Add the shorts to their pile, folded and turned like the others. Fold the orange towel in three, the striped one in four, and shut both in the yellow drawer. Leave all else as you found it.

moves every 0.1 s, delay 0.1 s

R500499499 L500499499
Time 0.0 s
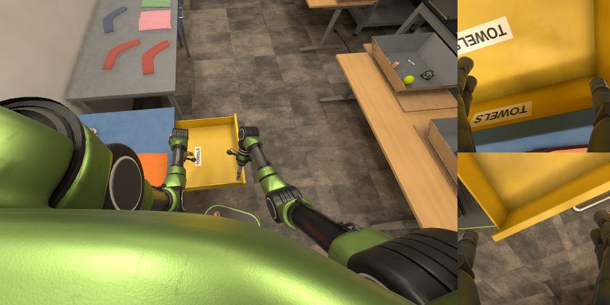C566 R516727336500600500527500596126t500425646i512574647m488574647e545646273 L435739339500600500473500404126t500575645i512426647m488426647e448653276 E516567

E509497
E531490
E563479
R501500499 E596468
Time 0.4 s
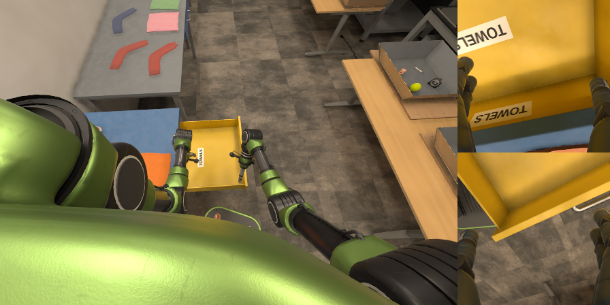C566 R519727335500600500530500595126t500425646i512574647m488574647e546646272 L439739341500600500470500405126t500575645i512426647m488426647e450653277 E522565

E624458
E642452
E647450
E639453
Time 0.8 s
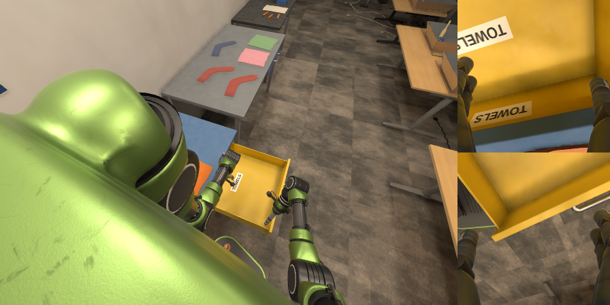C557 R558728307500600500570500572126t500425646i512574647m488574647e553647239 L489740350500600500430500428126t500575645i512426647m488426647e470654287 E553554

E619460
E589470
E553483
R499499499
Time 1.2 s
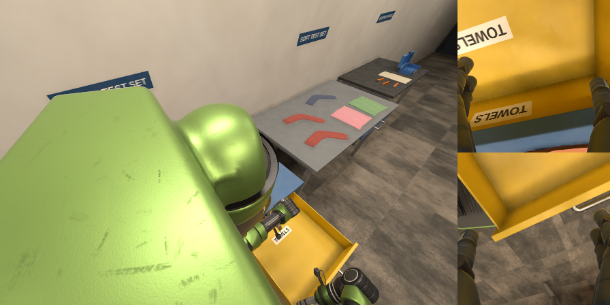C546 R590732265500600500596500527126t500425646i512574647m488574647e552651208 L552744337500600500404500473126t500575645i512426647m488426647e504659292 E578546

hold
hold
hold
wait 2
R504498496504498497500 L504494501501502497500
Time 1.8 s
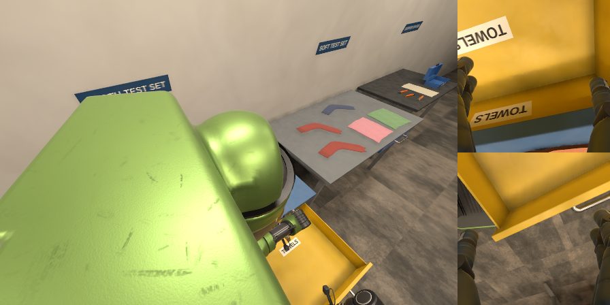C545 R594735256500600500598500518126t500425646i512574647m488574647e551655203 L563747331500600500402500482126t500575645i512426647m488426647e511662291 E580545

R508496494507496494500 L509488502501505494500
R512493491510495491500 L513483504502507491500
R514492489511494490500 L514481504502509490500
R516491487512493489500 L513481503502510490500
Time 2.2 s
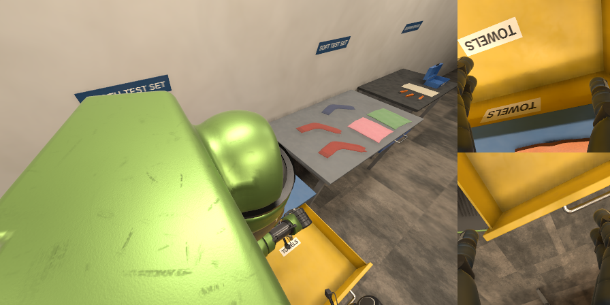C545 R598734254507599509597491522126t500425646i512574647m488574647e547657198 L566743332508600501401508489126t500575645i512426647m488426647e509662290 E580545

R517490486511491489500 L513481503501511491500
R518489485511490489500 L513481503501511491500
R519487485510490488500 L512481503501512492500
R519487483510489487500 L511481502501513492500
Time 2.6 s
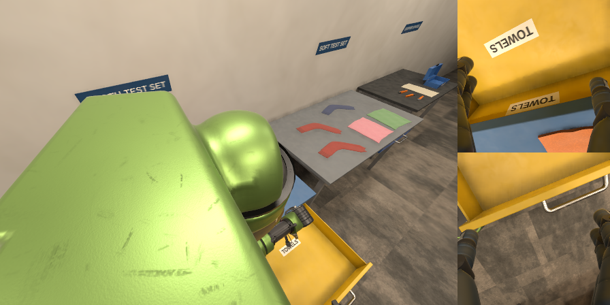C545 R605730250517596523592476530126t500425646i512574647m488574647e542659192 L571737334518598500402518501126t500575645i512426647m488426647e507662289 E580545

R518486482509489487500 L510481502501514492500
R518485479508488487500 L509481501502515493500
R518484479507487486500 L508481501502515493500
R517484477505486486500 L508482500502516494500
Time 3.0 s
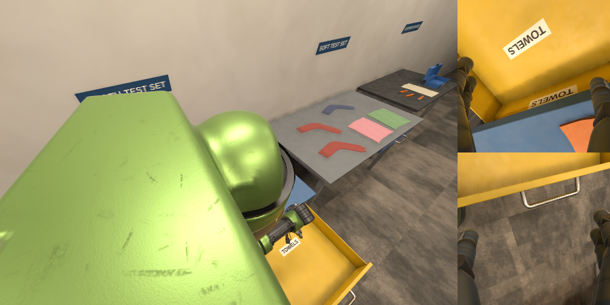C545 R611726245527590535583460539126t500425646i512574647m488574647e537661187 L575731334526597498405526518126t500575645i512426647m488426647e504662287 E580545

R517484476504485486500 L507482501502516494500
R516484474503485486500 L507482501502517495500
R515484472502484486500 L506482500502517495500
R513484470501484486500 L504483500502518496500
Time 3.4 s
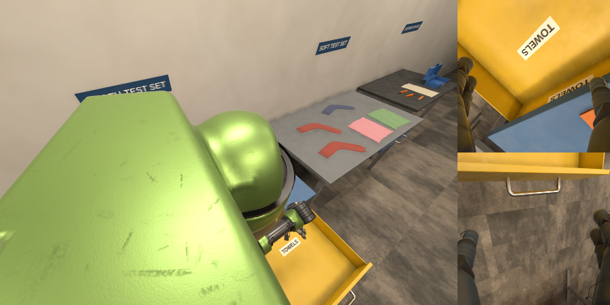C545 R617720237533583545568446550126t500425646i512574647m488574647e533662183 L578725335531595495412531535126t500575645i512426647m488426647e502662286 E580545

R512484469499484487500 L503484500503518496500
R510485467497483487500 L502484501503518497500
R508486467496483488500 L501485500504518498500
R506488465495483488500 L501485501504519499500
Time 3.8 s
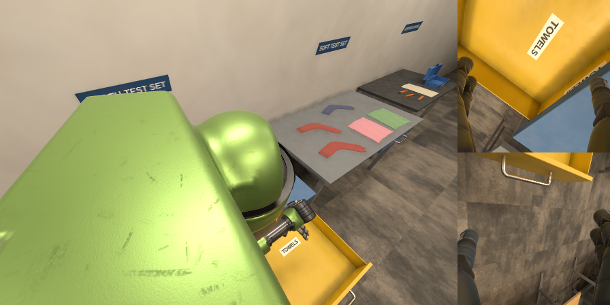C545 R621715227536579550549439562126t500425646i512574647m488574647e528662180 L579720335533594491422532553126t500575645i512426647m488426647e501662285 E580545

R505488464494483489500 L500486501504519499500
R503489462492483490500 L499487501504519500500
R502490461491482491500 L498487501504518500500
R500491460490482492500 L497488502504518501500
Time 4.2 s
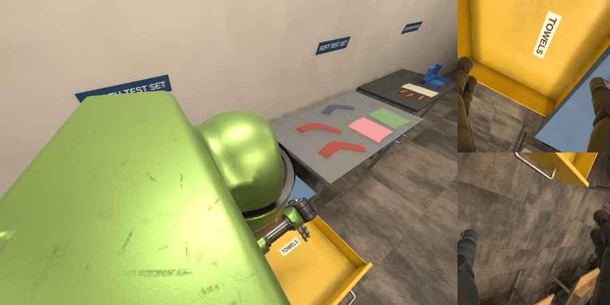C545 R622712215535578551528439574126t500425646i512574647m488574647e524662179 L579716335531594488435530570126t500575645i512426647m488426647e499662284 E580545

R499492459489483493500 L497488503505518501500
R497493458488483494500 L496489503505518502500
R496494457487484495500 L496490503505518502500
R494495457486484496500 L495490503505518503500
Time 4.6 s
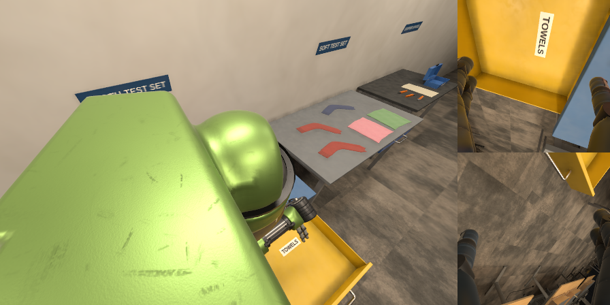C545 R622710202531582548508448585126t500425646i512574647m488574647e521662178 L578713336527596487451525583126t500575645i512426647m488426647e498662284 E580545

R492496456486484497500 L494491504505517503500
R491496456485484498500 L494491505506516503500
R490496456485485499500 L494492505506516504500
R489496456485486501500 L494492505506516504500
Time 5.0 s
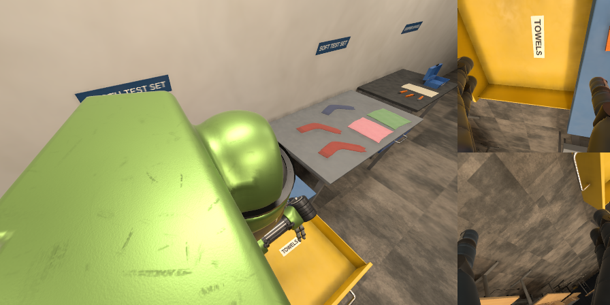C545 R619709187525588539491462592126t500425646i512574647m488574647e518662178 L576710338521597489467518593126t500575645i512426647m488426647e497662283 E580545

R488496457485487502500 L494493506505515505500
R488497457485487503500 L494493506505514505500
R487497458485487503500 L494494506505514505500
R487496459485488504500 L494494506505513505500
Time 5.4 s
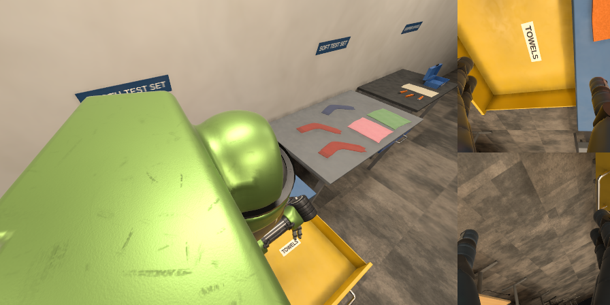C545 R616708173517595528477477594126t500425646i512574647m488574647e517662179 L574708340513599491482511598126t500575645i512426647m488426647e497662283 E580545

R486496460486489505500 L493495506505513505500
R485496462486490505500 L494495506505512505500
R485497464487491506500 L494495506505511505500
R486496466488491506500 L495495506504510504500
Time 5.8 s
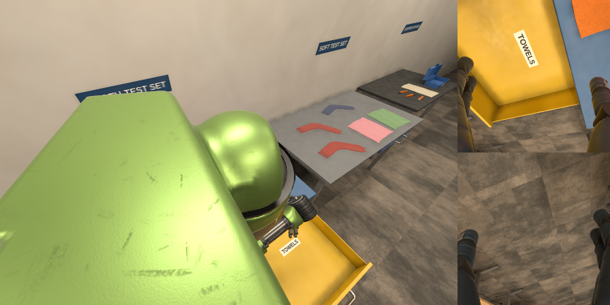C545 R611707160509599514467490594126t500425646i512574647m488574647e515662180 L572706342506600495496505600126t500575645i512426647m488426647e497662283 E580545

R487496468489492506500 L495496506504510504500
R488496470490493506500 L495497506504509504500
R489497474491494505500 L495497505504508504500
R491497482493496504500
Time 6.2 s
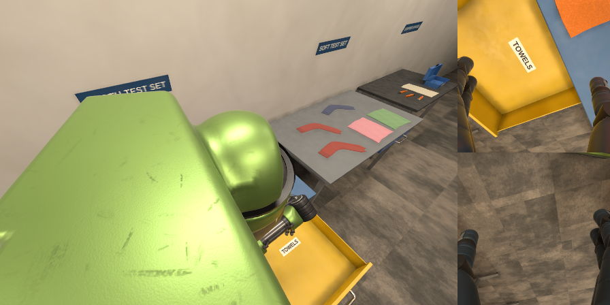C545 R607706150502600504459497591126t500425646i512574647m488574647e515662180 L571705344501600499506501600126t500575645i512426647m488426647e496662282 E580545

hold
hold
hold
L499500500
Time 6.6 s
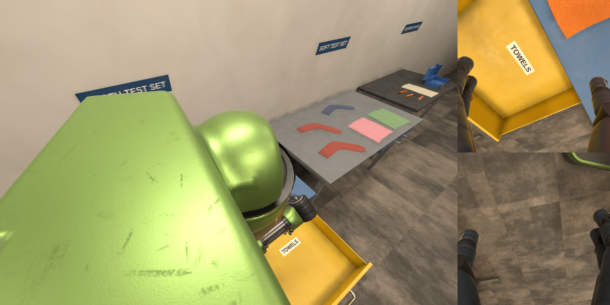C545 R606705148500600500457500590126t500425646i512574647m488574647e515662180 L571705345500600500508500600126t500575645i512426647m488426647e496662282 E580545

hold
hold
hold
L498499500
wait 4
B499500503
B498499508
B497498514
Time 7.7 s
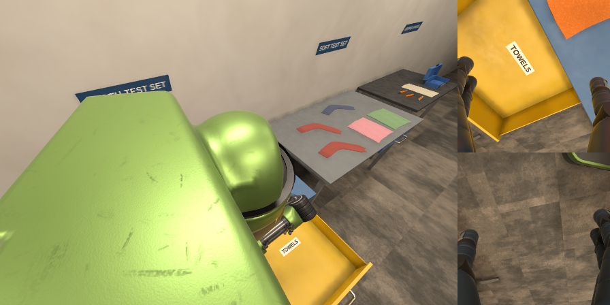C545 R607705148500600500457500590126t500425646i512574647m488574647e515662180 L570705345500600500507500600126t500575645i512426647m488426647e495662282 E580545

B495497519
B493496525
B492495531
R498499499 B491494537
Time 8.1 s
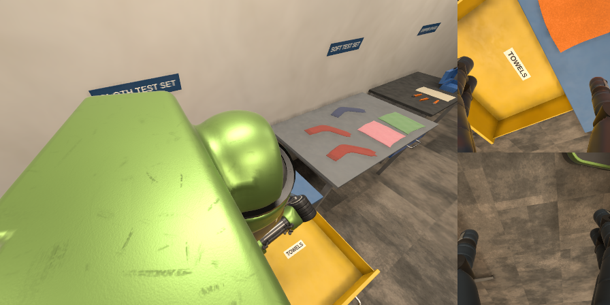C545 R604704147500600500456500590126t500425646i512574647m488574647e512661178 L564704344500600500506500600126t500575645i512426647m488426647e490660279 E580545

B489493542
B488492547
B487492552
B486491557
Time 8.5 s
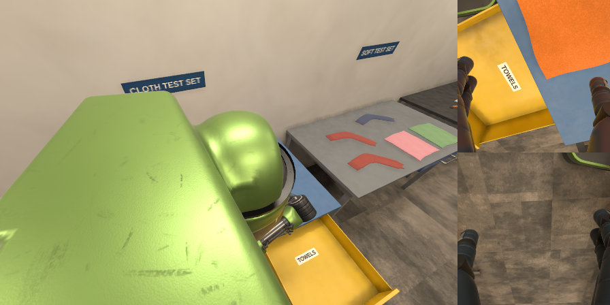C544 R601703151500600500454500589126t500425646i512574647m488574647e509659181 L559703347500600500505500600126t500575645i512426647m488426647e485659281 E580545

B485490561
B484489565
B483489569
B482488573
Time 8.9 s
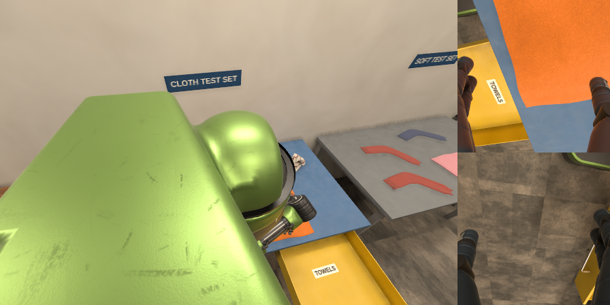C545 R606704145500600500454500589126t500425646i512574647m488574647e514661174 L562704340500600500504500600126t500575645i512426647m488426647e488660274 E580545

B481488576
B481487579
B480486581
B479486584
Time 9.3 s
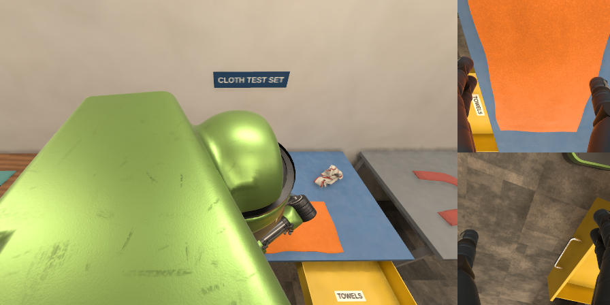C545 R608703150500600500451500587126t500425646i512574647m488574647e516660176 L559703345500600500501500600126t500575645i512426647m488426647e486660276 E580545

B479486586
B479485587
B479485588
B478485589
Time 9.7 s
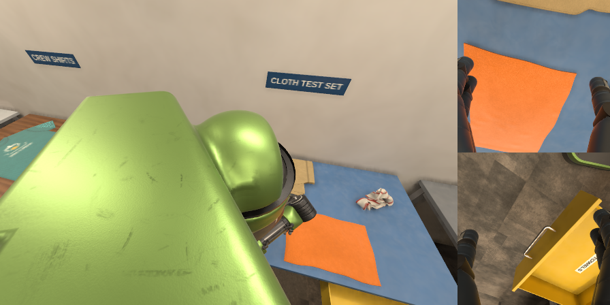C545 R600705152500600500453500588126t500425646i512574647m488574647e508662180 L554705348500600500503500600126t500575645i512426647m488426647e481662280 E580545

B478485589
B478485589
B479485588
B479485587
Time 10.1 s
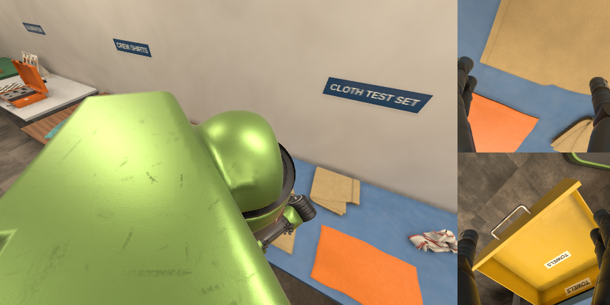C545 R607704151500600500451500587126t500425646i512574647m488574647e515661178 L558704346500600500501500600126t500575645i512426647m488426647e486661277 E580545

B479486586
B479486585
B480486583
B480487580
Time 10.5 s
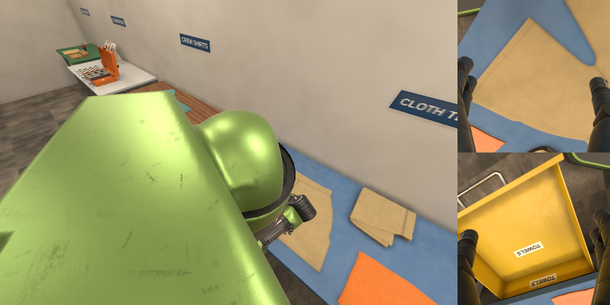C545 R607703148500600500453500588126t500425646i512574647m488574647e515660176 L561703343500600500503500600126t500575645i512426647m488426647e488660276 E580545

B481488578
B482488575
B483488571
B483489567
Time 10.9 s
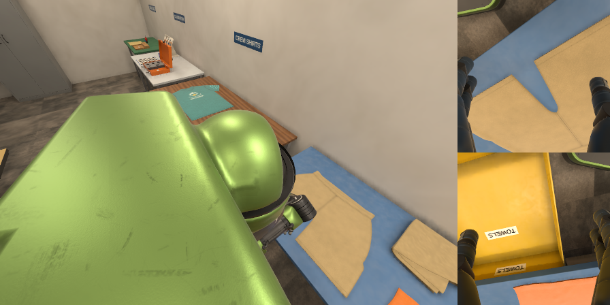C544 R610704154500600500453500588126t500425646i512574647m488574647e518660183 L564704349500600500503500600126t500575645i512426647m488426647e491660283 E580545

B484490563
B485490559
B486491554
B488492549
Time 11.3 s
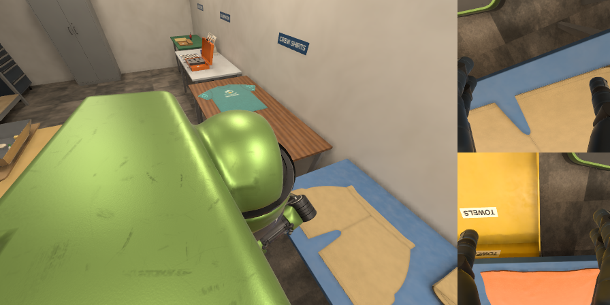C545 R604705148500600500454500589126t500425646i512574647m488574647e513661178 L562705344500600500505500600126t500575645i512426647m488426647e488661279 E580545

B489493544
B490494540
B491495534
B493496528
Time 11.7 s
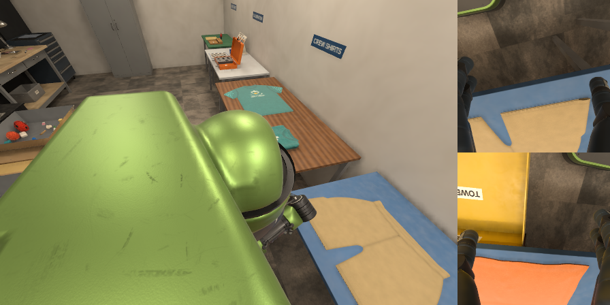C545 R605705148500600500455500589126t500425646i512574647m488574647e513661179 L564705345500600500506500600126t500575645i512426647m488426647e490661280 E580545

B495496522
B496497517
B497498511
B498500505
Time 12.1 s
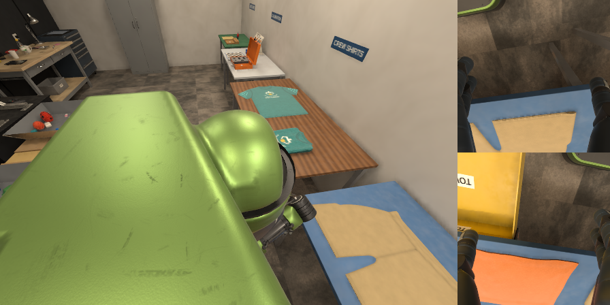C545 R605704147500600500457500590126t500425646i512574647m488574647e514660180 L568703344500600500507500600126t500575645i512426647m488426647e494660281 E580545

hold
hold
hold
hold
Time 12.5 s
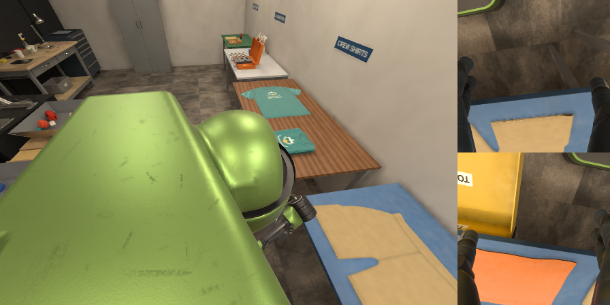C545 R604704147500600500458500591126t500425646i512574647m488574647e513660180 L569703344500600500508500600126t500575645i512426647m488426647e495660282 E580545

hold
E496500
E479502
E452506
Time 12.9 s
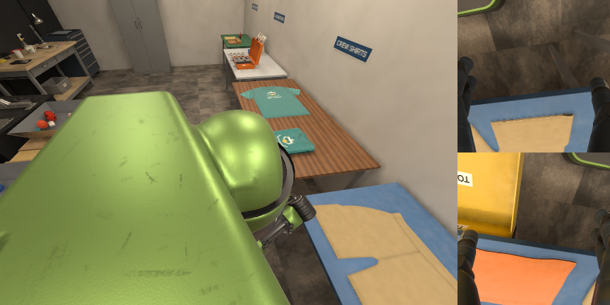C545 R604704147500600500457500591126t500425646i512574647m488574647e513660180 L569703344500600500508500600126t500575645i512426647m488426647e494660282 E579545

E419510
E388514
E363517
E347519
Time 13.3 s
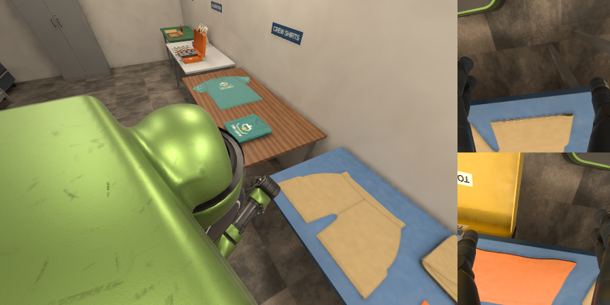C547 R629701182500600500434500575126t500425646i512574647m488574647e532658188 L539701361500600500480500598126t500575645i512426647m488426647e486658280 E556548

E340520
E344519
E358518
E382515
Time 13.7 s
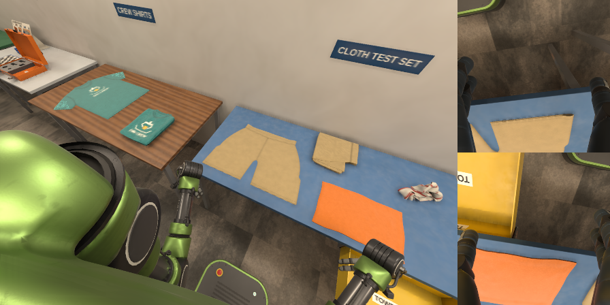C552 R627702266500600500402500520126t500425646i512574647m488574647e546659212 L447702355500600500425500566126t500575645i512426647m488426647e453659258 E518553

E413511
E448506
hold
hold
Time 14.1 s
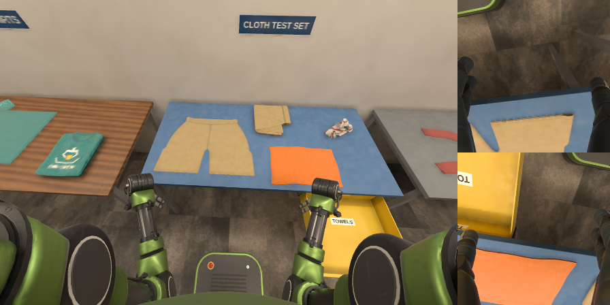C555 R606699318500600500403500478126t500425646i512574647m488574647e554655236 L406699325500600500404500529126t500575645i512426647m488426647e451655239 E501555

hold
hold
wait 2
R496501507504503502500t500501500 L505501502503497498500t500499500i500501500m500501500
R492503515507506504500t500506503i500495502m500495502 L509502505505494495500t500494503i500505502m500505502
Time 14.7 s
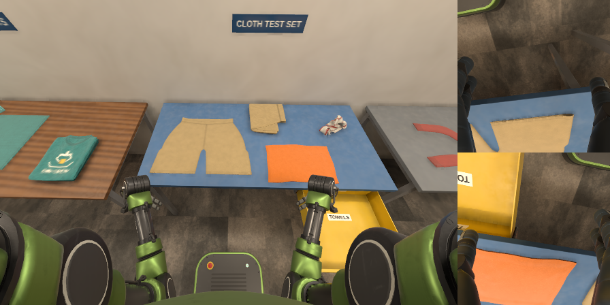C554 R598698323500600501403500475126t500425646i512574647m488574647e549655239 L398698323500600501403500525126t500575645i512426647m488426647e446655238 E500555

R488504522510508506500t500503500i500497500m500497500 L513503508507491493500t500497500i500503500m500503500
R487504525511509508500t500508503i500493502m500493502 L515503509508490492500t500491503i500507502m500507502
R486504526511509508500t500499498i500500499m500500499 L516502509508490492500t500500498i500501499m500501499
R486504527511510509500t500503501i500497501m500497501 L516502509509490492500t500497501i500503501m500503501
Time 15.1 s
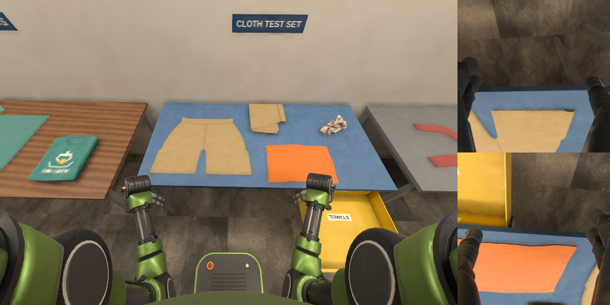C554 R594700331493599512401495484120t500431648i512568648m488568648e550655241 L402699326508599509401506515119t500568647i512432648m488432648e446655238 E500555

R486503528511510509500t500513503i500489503m500489503 L515501510509489491500t500487503i500511503m500511503
R485502528512511509500t500502499i500498499m500498499 L515501510508488491500t500498499i500503499m500503499
R485501528512512509500i500500498m500500498 L515501510508488490500i500500498m500500498
R485500528512512510500t500495496i500503497m500503497 L516501510508488490500t500505496i500497497m500497497
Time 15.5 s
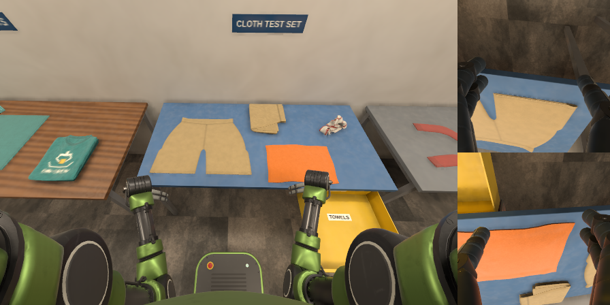C554 R589701341486595526401487495112t500435647i512564648m488564648e552655244 L408700330515597520401515503110t500564647i512437648m488437648e446655238 E500555

R485500529511512511500t500500499 L516501510508487490500t500501499i500498499m500498499
R485500529511513511500t500508501i500494501m500494501 L516500510508487490500t500489502i500508502m500508502
R485499529511513511500t500503500i500497500m500497500 L515499510508486490500t500497501i500502501m500502501
R486498529511514511500t500506501i500494501m500494501 L514499509507486490500t500488502i500509502m500509502
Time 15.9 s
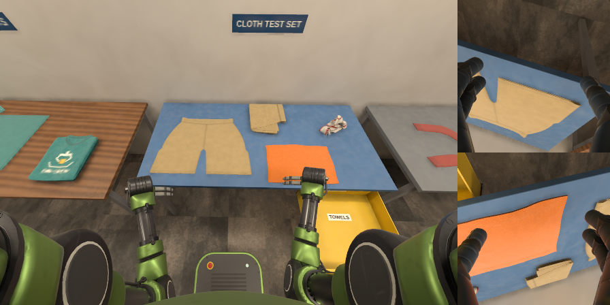C554 R584701351479589540403475506106t500438647i512562647m488562647e553655248 L413700334522592531404526491104t500560647i512439648m488439648e446655237 E500555

R486497529511514512500t500516501i500487501m500487501 L514498509507485489500t500502498i500499498m500499498
R486497529511514512500t500501500i500500499m500500499 L514498509507485489500t500498500i500501500m500501500
R485496529510514513500t500506500i500495500m500495500 L514498510507485489500t500488500i500509500m500509500
R486496529510515513500t500495498i500502499m500502499 L513498509506485489500t500499499i500502499m500502499
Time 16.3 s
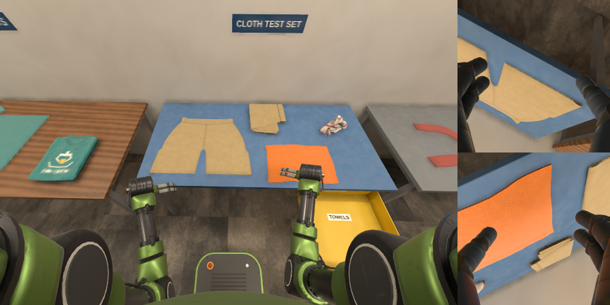C554 R579700361475581554410461518095t500445647i512557647m488557647e554655251 L418699337526587543410538477098t500556647i512442648m488442648e446654236 E500555

R486495528509516514500t500504499i500496500m500496500 L512498509506485489500
R487495528509516514500t500498498i500499499m500499499 L512498508505484489500t500497499i500502499m500502499
R487494527509516514500t500506500i500495500m500495500 L511497508505484489500t500486500i500510501m500510501
R488495526508516514500t500499500i500499500m500499500 L511497508505483488500t500498500i500502500m500502500
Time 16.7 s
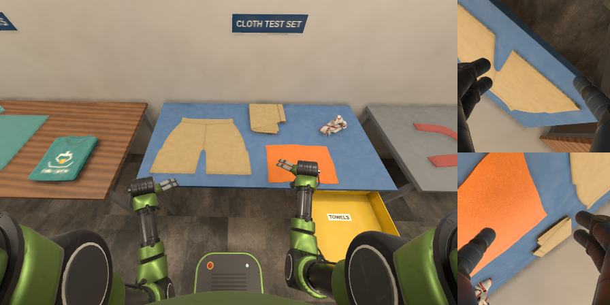C554 R574699371474571566421445528090t500446646i512554647m488554647e554655255 L422699341528580553421550465086t500550646i512447647m488447647e446654235 E500555

R489494526508517514500 L510497507504483488500t500504499
R489495525507517515500t500500499 L510497506504483488500t500507499i500498499m500498499
R490494525507517515500t500506500i500497500m500497500 L509498506503483489500
R490494524506518516500t500502500i500498500m500498500 L508498505503483489500t500499500i500503500m500503500
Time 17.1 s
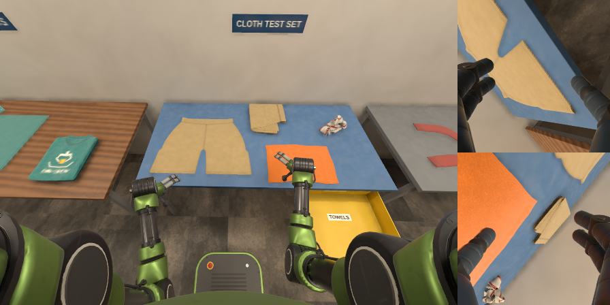C554 R571697380478561576438431537088t500448645i512553647m488553647e555654259 L425698343527574562436562453088t500553645i512448647m488448647e446654235 E500555

R490495523506518516500t500507500i500495500m500495500 L508498504502482489500t500492500i500504500m500504500
R490496522505518516500t500515499i500488500m500488500 L508498503502482488500t500497500i500503500m500503500
R491496521504518516500t500502500i500499500m500499500 L507499503501482488500t500493500i500505500m500505500
R492497520504518516500t500509499i500492499m500492499 L506500502501482488500t500485499i500513500m500513500
